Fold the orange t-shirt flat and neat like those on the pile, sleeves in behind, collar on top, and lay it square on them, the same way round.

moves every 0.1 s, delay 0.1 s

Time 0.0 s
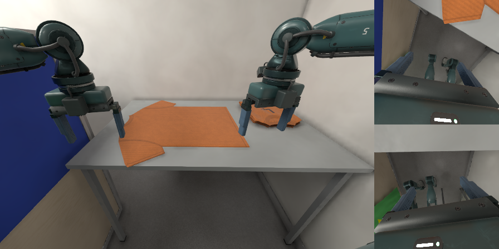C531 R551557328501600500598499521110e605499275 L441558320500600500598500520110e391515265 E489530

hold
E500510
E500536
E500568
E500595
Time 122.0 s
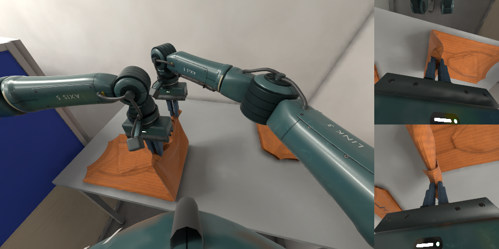C543 R487589354508600499402508520008e541540306 L478589307508600498402508519008e401537294 E500542

B507530500
B506526500
B504521499
L501500500 B503515500
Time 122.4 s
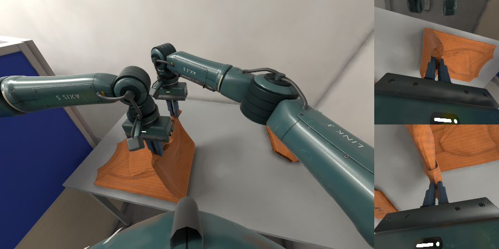C543 R487589354508600498402508520008e540540307 L478589307508600498402508519008e400537294 E500542

B502508500
hold
hold
hold
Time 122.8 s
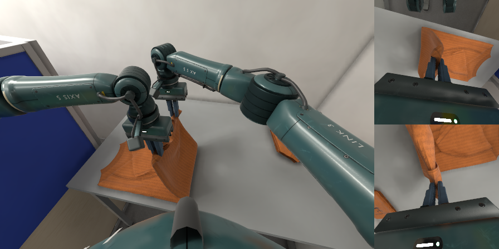C543 R487589354508600498402508520008e539540307 L478589308508600498402508519008e399537294 E500542

hold
hold
hold
hold
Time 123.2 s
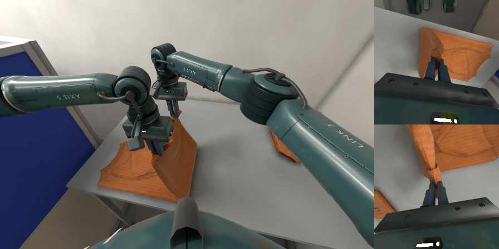C543 R487589354508600499402508520008e540540307 L478589308508600498402508519008e400537294 E500542

hold
hold
hold
hold
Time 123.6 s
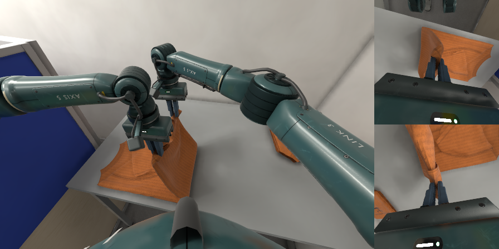C543 R487589354508600499402508520008e540540307 L478589308508600498402508519008e400537294 E500542

R501500500 L501500500
R503500500 L502500500 B500500502
R505500500500501500500 L504500500500501500500 B500501504
R506500500 L505500500 B500501505
R508500500500502500500 L506500500500502500500 B501502507
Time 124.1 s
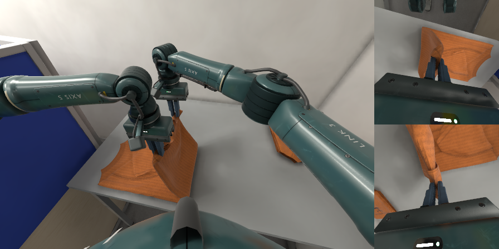C543 R488589354508600499402508520008e542540307 L479589308508600498402508520008e401537295 E500542

R510500500 L507500501 B501502508
R512500500500502500500 L508500501500502500500 B501502510
R513500499500502500500 L510500500500502500500 B501503511
R515499499500503500500 L511500500500503500500 B501503512
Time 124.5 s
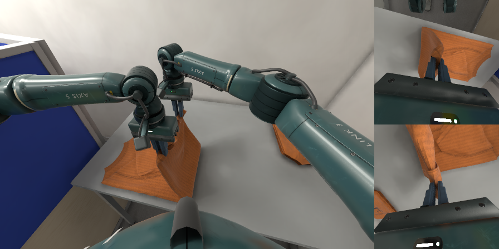C543 R492589354508600498403508523008e546541308 L482589308508600498403508522008e403537296 E500542

R516500499500503500500 L512500501500503500500 B501503513
R518500499500503500500 L513500500500503500500 B501504515
R520500499500503500500 L515500500500503500500 B501504516
R521500498499503500500 L515500500500503499500 B501504517
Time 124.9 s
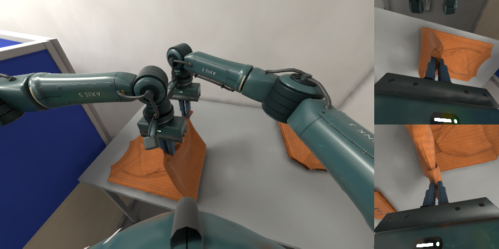C543 R500589354508600498404508528008e555541309 L487589308507600498404508527008e409537299 E500542

R522500498499504500500 L516500499500504499500 B502504519
R524500498500504499500 L517500499500504500500 B502505520
R524500497500504499500 L518500499500504500500 B502505520
R525500496500504500500 L518500499500504500500 B502505521
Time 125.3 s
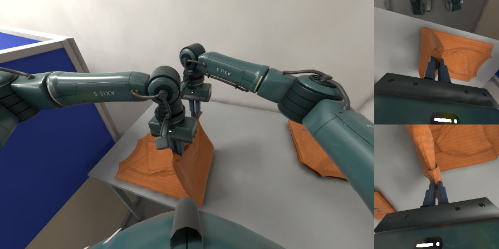C543 R509589353508600498406508532008e563542309 L494589308508600497406508532008e415537302 E500542

R527500495500505500500 L520499498500505500500 B502506522
R527500495499505500500 L520500498500505500500 B501506523
R527500495499504500500 L520500497500505500500 B501506523
R527500494500505500500 L520500497500504500500 B502506524
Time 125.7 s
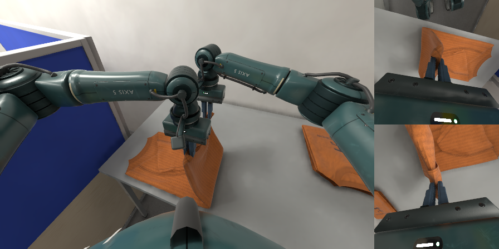C543 R520589351508600497408508539008e575542307 L502589307507600497408508538008e423537305 E500542

R528500493500505500500 L521500497500504499500 B502506524
R528500493500505500500 L521500496500505499500 B502506524
R528499492500505500500 L521500495501505500500 B502506524
R529499491500505500500 L521500495501505500500 B502506524
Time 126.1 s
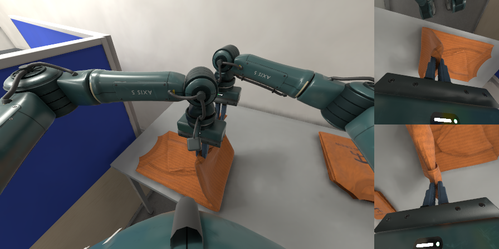C543 R533589348507600496411508545008e586543303 L511589306508600496411509544008e432537306 E500542

R529500491500505500500 L521500496500505500500 B502506525
R528500491500505500500 L521500495500505500500 B502506525
R527500491499505500500 L521500494500505500500 B502506524
R527500490499505499500 L520500494500505500500 B502506524
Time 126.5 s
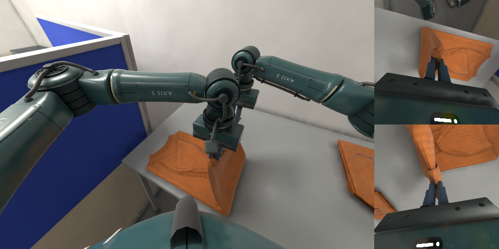C543 R546589344507600496415508553008e599544297 L522589303507600496415508552008e443537307 E500542

R526501489500504499500 L520500494500505499500 B502506524
R526501489500504500500 L519499493500505499500 B502505523
R525500489500505500500 L518499493500504500500 B502505522
R524499489500505500500 L519500493500504500500 B502505522
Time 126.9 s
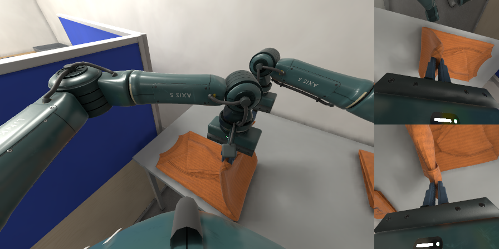C543 R557589340507600496419508557008e607544291 L529589301507600495419508557008e450537307 E500542

R522500489499504500500 L517500493500504500500 B501506521
R521500489499504500500 L516500493500504500500 B501505520
R521500489500504500500 L516500493500504500500 B501505520
R520500489500503500500 L515500494500504500500 B502504519
